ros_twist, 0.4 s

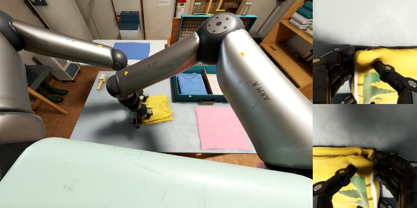R 357 120 21, 6 -15 -99, -34 93 -16, 31, tips 0 -24 143, 23 25 146, 0 25 146, -23 25 146. L 466 163 21, 5 -14 -99, 35 -92 15, 31, tips 0 24 143, 23 -25 146, 0 -25 146, -23 -25 146. Base. Head 8 58. Camera 123 12 578, 52 7 -85, 14 -99 0

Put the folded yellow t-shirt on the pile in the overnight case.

right_twist: {linear: {x: 0.001, y: -0.004, z: -0.004}, angular: {x: 0.00, y: 0.00, z: 0.00}}
right_gripper: {position: 0.027}
right_thumb: {thumb_x: 0.000, thumb_y: -0.012, thumb_z: 0.007}
right_index: {index_x: 0.000, index_y: 0.000, index_z: 0.003}
right_middle: {middle_x: 0.000, middle_y: 0.001, middle_z: 0.003}
right_ring: {ring_x: 0.000, ring_y: 0.000, ring_z: 0.003}
left_twist: {linear: {x: 0.001, y: -0.002, z: -0.003}, angular: {x: 0.00, y: 0.00, z: 0.00}}
left_gripper: {position: 0.026}
left_thumb: {thumb_x: 0.000, thumb_y: 0.003, thumb_z: 0.004}
left_index: {index_x: 0.000, index_y: 0.006, index_z: 0.000}
left_middle: {middle_x: 0.000, middle_y: 0.004, middle_z: 0.003}
left_ring: {ring_x: 0.000, ring_y: 0.005, ring_z: 0.001}
cmd_vel: {linear: {x: 0.000, y: 0.000}, angular: {z: 0.000}}
head: {pan: 0.00, tilt: 0.00}
